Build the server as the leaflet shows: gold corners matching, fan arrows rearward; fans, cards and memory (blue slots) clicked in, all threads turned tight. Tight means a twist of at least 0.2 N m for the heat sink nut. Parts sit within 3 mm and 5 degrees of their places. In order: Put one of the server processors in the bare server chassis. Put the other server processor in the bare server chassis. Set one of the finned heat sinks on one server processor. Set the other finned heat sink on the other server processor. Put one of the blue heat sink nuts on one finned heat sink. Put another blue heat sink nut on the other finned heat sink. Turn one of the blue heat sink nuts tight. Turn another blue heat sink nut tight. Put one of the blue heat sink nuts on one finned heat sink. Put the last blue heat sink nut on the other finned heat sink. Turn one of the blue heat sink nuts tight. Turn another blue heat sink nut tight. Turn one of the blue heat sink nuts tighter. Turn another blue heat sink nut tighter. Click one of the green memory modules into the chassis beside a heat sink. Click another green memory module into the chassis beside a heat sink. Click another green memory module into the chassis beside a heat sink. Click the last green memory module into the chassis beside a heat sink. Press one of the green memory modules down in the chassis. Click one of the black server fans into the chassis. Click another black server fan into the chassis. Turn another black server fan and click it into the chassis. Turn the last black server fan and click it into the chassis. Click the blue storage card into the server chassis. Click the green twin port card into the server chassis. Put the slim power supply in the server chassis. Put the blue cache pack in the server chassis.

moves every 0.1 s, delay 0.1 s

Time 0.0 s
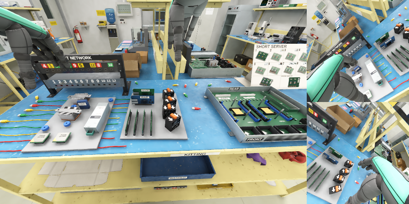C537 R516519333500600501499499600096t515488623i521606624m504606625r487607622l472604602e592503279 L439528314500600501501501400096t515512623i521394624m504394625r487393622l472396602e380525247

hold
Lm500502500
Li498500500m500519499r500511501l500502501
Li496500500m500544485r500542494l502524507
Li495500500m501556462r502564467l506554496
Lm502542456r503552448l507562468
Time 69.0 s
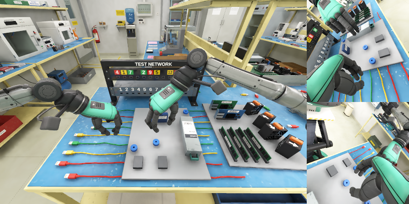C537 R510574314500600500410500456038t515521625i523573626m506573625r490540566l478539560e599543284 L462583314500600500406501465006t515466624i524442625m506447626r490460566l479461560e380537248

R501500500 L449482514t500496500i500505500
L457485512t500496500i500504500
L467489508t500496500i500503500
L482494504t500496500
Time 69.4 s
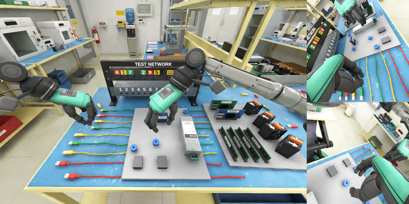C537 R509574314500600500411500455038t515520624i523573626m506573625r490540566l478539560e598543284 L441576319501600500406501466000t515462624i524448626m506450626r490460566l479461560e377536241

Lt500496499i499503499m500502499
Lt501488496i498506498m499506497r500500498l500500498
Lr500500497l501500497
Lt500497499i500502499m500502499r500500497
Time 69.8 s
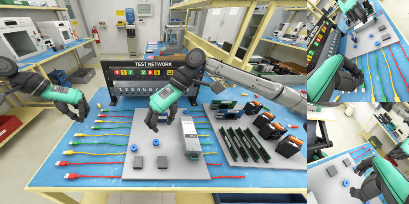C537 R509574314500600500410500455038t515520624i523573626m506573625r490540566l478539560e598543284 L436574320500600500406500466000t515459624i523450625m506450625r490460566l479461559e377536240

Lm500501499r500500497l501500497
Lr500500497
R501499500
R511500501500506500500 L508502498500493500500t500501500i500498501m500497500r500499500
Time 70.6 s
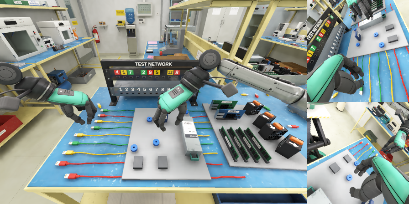C538 R519574315500600500404500472038t515520624i523573626m506573625r490540566l478539560e607543277 L443577319500600499415499447012t515467624i525441626m507439625r490460563l479461557e377536238

R555499505500531500500e537492451 L539510488500466499500r500500502
R555500506500531500500e531493451 L538512488500466500500l500500502
R556500507500531499500 L538511489500466500500e511500535
R555500506500531499500 L538511490500465500500e520499548
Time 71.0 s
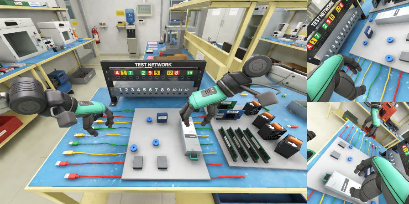C537 R542575318500600500401500517038t515520624i523573626m506573625r490540566l478539560e623540257 L458582314499600499449499414037t515480624i524427625m506427625r491460566l479461559e378537243

R553500505500530499500 L538510490501465500500
R545500504500526500500 L538511490501465500500
R535500504500520500500 L537511490500466500500
R520500503500511499500 L531510492500471501500
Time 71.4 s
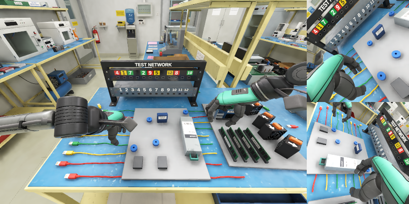C537 R564575321500600500417500556038t515520624i523573626m506573625r490540566l478539560e630537239 L474586310500600500495500400038t515480624i524427625m506427625r491460566l479461560e389538265

R508500502500504499500 L524508493500477501500e544505538
L514504496500486500500
L506500498500494500500
L500500499
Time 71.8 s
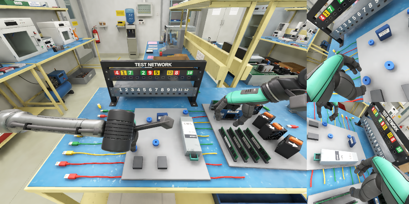C537 R569575322500600500423500564038t515520624i523573626m506573625r490540566l478539560e631536235 L484590307500600501528501404038t515480624i524427625m506427625r491460566l479461560e405540281

hold
hold
hold
hold
R499500500 L500500500
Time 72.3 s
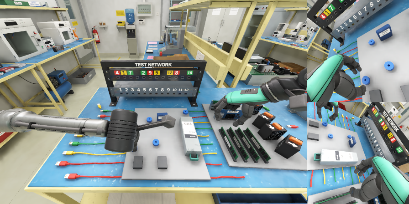C537 R569575322500600500423500564038t515520624i523573626m506573625r490540566l478539560e631536236 L484590307500600500529500404038t515480624i524427625m506427625r491460566l479461560e406541282

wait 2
L500500500
hold
L499503501
L498509501
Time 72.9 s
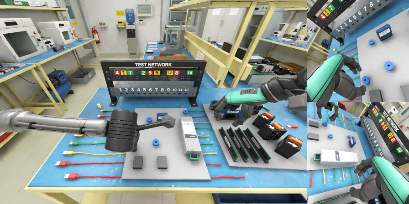C537 R569575322500600500423500564038t515520624i523573626m506573625r490540566l478539560e631536236 L484590307500600500529500404038t515480624i524427625m506427625r491460566l479461560e406541282

L498515502
L498519502500499500500
L499519501
L499516500
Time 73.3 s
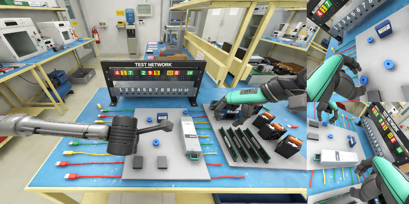C537 R569575322500600500423500564038t515520624i523573626m506573625r490540566l478539560e631536236 L484595308500600500530500405038t515480624i524427625m506427625r491460566l479461560e406543281

L500510499
L500505499
hold
hold
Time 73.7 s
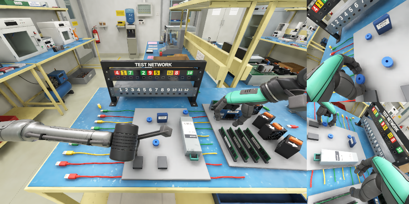C537 R569575322500600500423500564038t515520624i523573626m506573625r490540566l478539560e631536236 L484600308500600500530500405036t515478624i524427625m506427625r491460566l479461560e406546281

hold
R485502498500492500500 Lt500497500i500504500m500504500
R468504496500483500500 Lt500496500
R451507494500474500500 Li500504500m500505500
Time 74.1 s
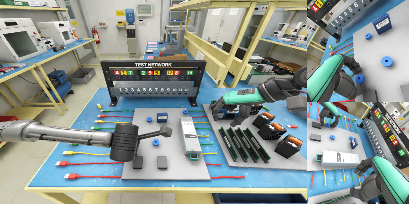C537 R565576321500600500418500558038t515520624i523573626m506573625r490540566l478539560e630537237 L484600308500600500530500405032t515476624i524429625m506428625r491460566l479461560e406546281

R443509494500469500500 Lt500497500i500504500m500505500
R439509493500467501500 Lt500498500i500504500m500505500
R439509493500467501500e474510551 L499498500t500498500i500504500m500505500
R439509493500467501500e468509552 L499490500t499497500i500504500m500505500e499492500
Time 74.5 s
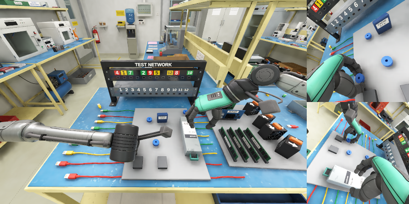C537 R541579318500600500402500518038t515520624i523573626m506573625r490540566l478539560e625541254 L484600308500600500530500405023t516473624i524434625m506435625r491460566l479461560e406546281

R439509493500468500500e461509552 L497481501i500504500m500505500
R440510493500468501500e455511549 L486473505t500502500i500505500m501500500
R444512494500470501500e452511543 L471471508t501494498i499502499m500503498l500500499
R458517495500478501500e462511529 L457473512t502485496i498504498m500506497r500500497l500500498
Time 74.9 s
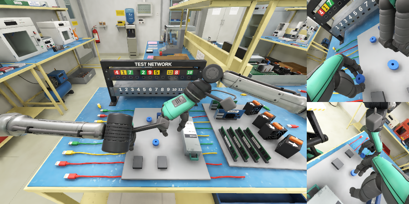C537 R516583315500600500404500471038t515520624i523573626m506573625r490540566l478539560e608545275 L480592309500600500530500405022t515474624i524438626m507437626r491460566l479461560e403542279

R474521496500487500500e476510515 L449477514t502481495i498505498m499507497l501500497
R489515498500494500500 L446480514t501487497i499505499m499505498
L446480515t501486496i499507498m499507497r499500497l501499497
R501501500 L446481515t501485495i499509497m500508497
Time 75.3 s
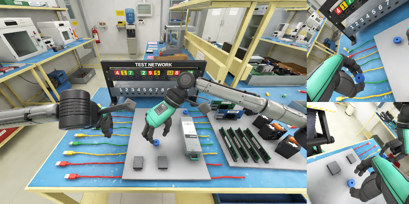C537 R506590314500600500411500455038t515520624i523573626m506573625r490540566l478539560e597549284 L459583315500600500530500405019t515470624i523436625m506438625r491460563l479461557e388537263

R501500500 L448482514t501483495i499510497r500500497l500500498
L456485512m500508497r500499497l500500498
L467488509l500500498
L483493505r500499497l500499498
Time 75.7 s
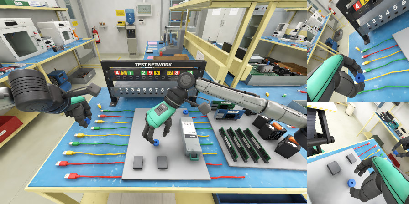C537 R507590314500600500411500455038t515520624i523573626m506573625r490540566l478539560e597549284 L439576320500600500530500405018t515470624i524437625m506438625r490459559l479460554e379535245

hold
L500500500
Lr500499499l500499499
R499501500
R498507501500501500500
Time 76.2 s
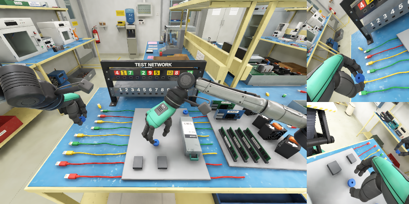C537 R507590314500600500411500455038t515520624i523573626m506573625r490540566l478539560e597549284 L436575321500600500530500405018t515470624i524437625m506438625r490459557l478459552e378535242

R496514502 Lr499499499l500499499
R496519502500501500500
R496520502
R498516502
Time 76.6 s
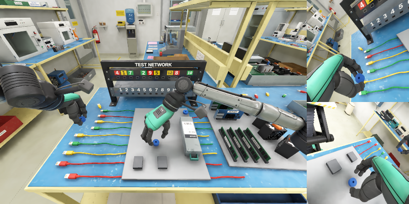C537 R505595315500600500410500456038t515520624i523573626m506573625r490540566l478539560e596551284 L436575321500600500530500405018t515470624i524437625m506438625r490457556l478458551e378535242

R499512501
R500506500
hold
R500500500
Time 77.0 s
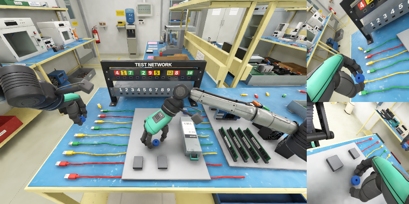C537 R505601315500600500410500456038t515520624i523573626m506573625r490540566l478539560e595554284 L436575321500600500530500405018t515470624i524437625m506438625r490457556l478458551e378535242

hold
Rt500503500i500496500m500497500
Rt500505500i500493500m500495500
Rt500505500m500495500
Rt500505500i500493500m500495500
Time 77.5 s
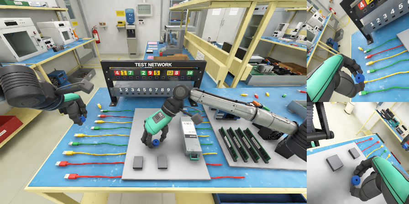C537 R505601315500600500410500456031t515524624i523568626m506570625r490540566l478539560e595554284 L436575321500600500530500405018t515470624i524437625m506438625r490457556l478458551e378535242

Rt500504500i500493500m500495500
Rt500504500i500493500m500495500
Rt500505500i500493499m500494500
Rt500500499i500498499m500494500
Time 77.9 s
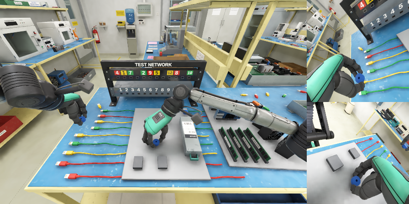C537 R505601315500600500410500456021t515527625i524562626m506564626r490540566l478539560e595554284 L436575321500600500530500405018t515470624i524437625m506438625r490457556l478458551e378535242

Rt500505499i500496499m500498499
R500500499500501500500t501514496i499493497m500496497r500500498l501500498
Rt502521494i498490497m499494496r500500497
Rt502516496i498492498l501500497
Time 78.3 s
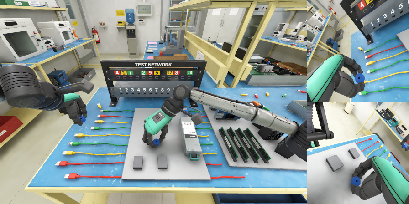C537 R505601315500600500410500457019t515528624i524560625m507563625r490540565l479539559e595554284 L436575321500600500530500405018t515470624i524437625m506438625r490457556l478458551e378535242

Rr500500497
Rt502515496i499491497r500500497l501500498
Rl501500498 L502499501500499499500
Rt501516496r500500497l500500498 L514499506500495500500
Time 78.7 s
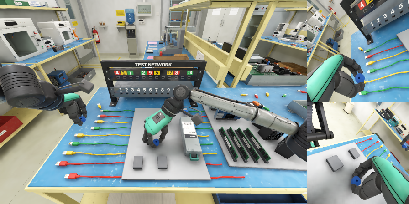C537 R505601315500600500410500457018t515528624i524560626m506563625r490540562l479539556e595554283 L436575321500600500530500405018t515470624i524437625m506438625r490457556l478458551e378535242

R500498500t502517495l500500498 L529500512500490500500
R501491501m500493497r500501497l500500498 L545501518500485501500e529495561
R502480501l500501498 L553500522500482501500e543493569
R506466502 L557499524501480501500e554494568
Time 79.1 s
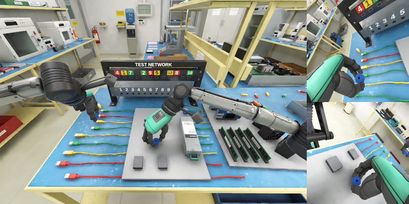C537 R505598315500600500410500457018t515529624i525559626m506563625r490540559l479540553e595553284 L450575326500600500545500411018t515470624i524437625m506438625r490457556l478458551e384534258

R513457503500499500500r499501498l500501498e507480500 L558500523501480501500e561495560
R528460505500497500500e515481494 L558500522501480501500e566484550
R543468508500497500500t502518495i497490497m500492497l500501499e521485488 L558499522500480500500e570471539
R553476509500497500500t502519494r500502499l500501499 L557499523500480500500e572467528
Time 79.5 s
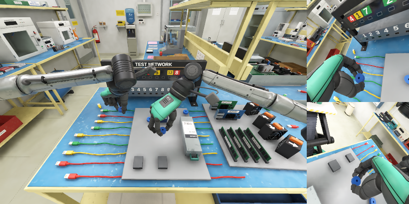C537 R513583317500600500411500455018t515529624i525559626m506563625r490541557l478541551e599546283 L473575336499600500569501428018t515470624i524437625m506438625r490457556l478458551e409530283

R553480510500496500500t502520494i497489496m500491497 L554498523501481501500e575471519
R544485508500496500500 L545498519502484501500e564481510
R533489507 L533499514501489500500e547494505
R518494503m500491496 L518499507501494499500e525500502
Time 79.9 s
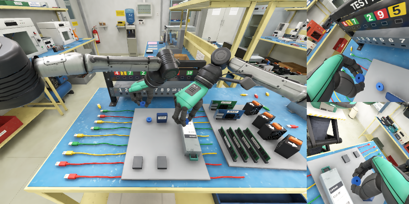C537 R532575321499600501413500451018t515529624i524559626m506562625r490543556l478542551e607543277 L493575345498600500585502447018t515470624i524437625m506438625r490457556l478458551e438520292

R505498501
R499499500
hold
hold
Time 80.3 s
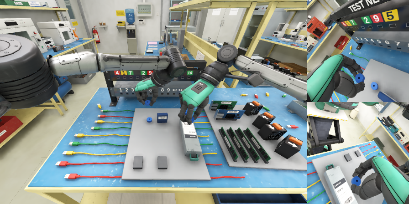C537 R536574322500600500413500451018t515528624i524559626m506562625r490543556l478542551e609542275 L496575346498600500587502450018t515470624i524437625m506438625r490457556l478458551e445519293

B500498500
Lt500483495i498510497m500507498 B500494500
B500490500
B499486500
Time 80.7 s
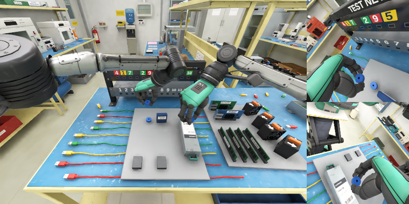C537 R536574322500600500413500451018t515528624i524559626m506562625r490543556l478542551e609542275 L496575346499600501587501450018t514470624i524437625m506438625r490457556l478458551e444519293

B499481500
B499477500
B499473499
B499470499
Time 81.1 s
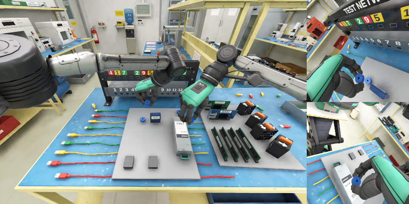C537 R536574322500600500413500451018t515528624i524559626m506562625r490543556l478542551e608542276 L496575346499600501587501450018t513470624i524437625m506437626r490457556l478458551e443520293

B499466499
Lt503483495m500508496 B499462500
B499459500
B499456500
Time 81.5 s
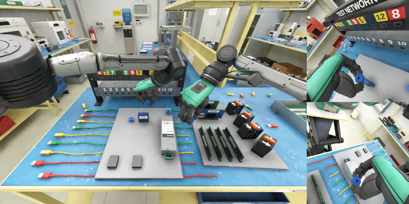C537 R536574322500600500413500451018t515528624i524559626m506562625r490543556l478542551e607542275 L496575346499600500587501450018t513470624i524437625m506437625r490457556l478458551e443520293

B498452499
B498449499
B498447499
B498444499
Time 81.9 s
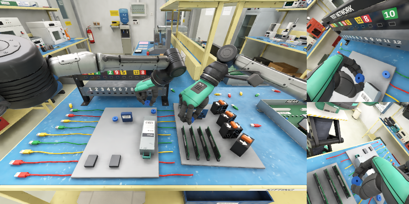C537 R536574322500600500413500451018t515528624i524559626m506562625r490543556l478542551e606542276 L496575346499600501587501450018t514470624i524437625m506438625r490457556l478458551e442520293

L500500500 B498441499
B498440499
B498438499
B498436499
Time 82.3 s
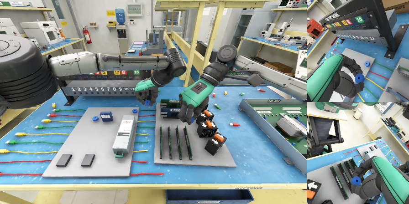C537 R536575322500600500413500451018t515528624i524559626m506562625r490543556l478542551e606542276 L496575346499600500587502450018t514470624i524437625m506438625r490457556l478458551e441520293

Lt504483495 B498435499
B498434499
B498433499
B498432499
